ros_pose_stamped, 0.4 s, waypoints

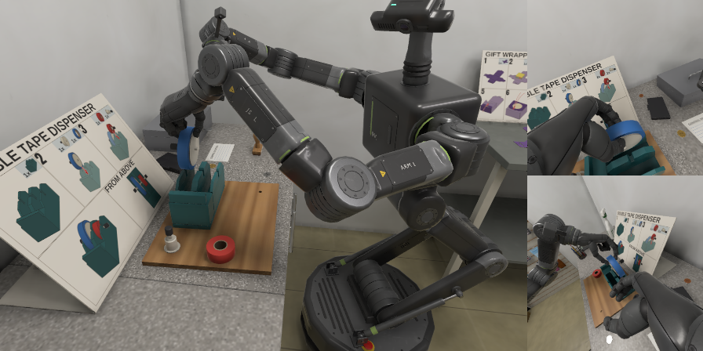R 528 -99 248, -56 59 -58, 80 56 -20, 35, tips 15 22 125, 24 72 126, 6 72 125, -10 40 66, -21 39 60. L 634 70 207, -3 -34 -94, -97 22 -5, 22, tips 15 -27 124, 23 -63 125, 6 -65 125, -10 -43 56, -22 -42 51. Base. Camera 551 761 513, -12 -84 -53, -99 14 1
right_pose: {position: {x: 0.5284, y: -0.0992, z: 0.2484}, orientation: {x: -0.448, y: -0.767, z: -0.130, w: 0.440}}
right_gripper: {position: 0.0354}
right_thumb: {thumb_x: 0.0146, thumb_y: 0.0218, thumb_z: 0.1245}
right_index: {index_x: 0.0238, index_y: 0.0721, index_z: 0.1255}
right_middle: {middle_x: 0.0060, middle_y: 0.0724, middle_z: 0.1253}
right_ring: {ring_x: -0.0096, ring_y: 0.0402, ring_z: 0.0657}
right_little: {little_x: -0.0214, little_y: 0.0389, little_z: 0.0595}
left_pose: {position: {x: 0.6337, y: 0.0699, z: 0.2071}, orientation: {x: 0.612, y: -0.771, z: 0.128, w: 0.120}}
left_gripper: {position: 0.0222}
left_thumb: {thumb_x: 0.0148, thumb_y: -0.0266, thumb_z: 0.1239}
left_index: {index_x: 0.0232, index_y: -0.0629, index_z: 0.1252}
left_middle: {middle_x: 0.0059, middle_y: -0.0647, middle_z: 0.1252}
left_ring: {ring_x: -0.0098, ring_y: -0.0430, ring_z: 0.0558}
left_little: {little_x: -0.0221, little_y: -0.0420, little_z: 0.0511}
base: {forward: 0.0000, left: 0.0000, turn_left: 0.000}

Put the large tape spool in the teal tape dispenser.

right_pose: {position: {x: 0.5284, y: -0.0994, z: 0.2484}, orientation: {x: -0.447, y: -0.768, z: -0.131, w: 0.440}}
right_thumb: {thumb_x: 0.0148, thumb_y: 0.0220, thumb_z: 0.1248}
right_index: {index_x: 0.0238, index_y: 0.0718, index_z: 0.1255}
right_middle: {middle_x: 0.0060, middle_y: 0.0723, middle_z: 0.1252}
right_ring: {ring_x: -0.0096, ring_y: 0.0402, ring_z: 0.0656}
right_little: {little_x: -0.0212, little_y: 0.0389, little_z: 0.0596}
left_pose: {position: {x: 0.6349, y: 0.0690, z: 0.2025}, orientation: {x: 0.608, y: -0.775, z: 0.108, w: 0.135}}
left_gripper: {position: 0.0076}
left_thumb: {thumb_x: 0.0156, thumb_y: -0.0456, thumb_z: 0.1181}
left_index: {index_x: 0.0220, index_y: -0.0536, index_z: 0.1224}
left_middle: {middle_x: 0.0054, middle_y: -0.0542, middle_z: 0.1212}
left_ring: {ring_x: -0.0099, ring_y: -0.0432, ring_z: 0.0555}
left_little: {little_x: -0.0215, little_y: -0.0412, little_z: 0.0517}
base: {forward: -0.0001, left: 0.0004, turn_left: 0.001}
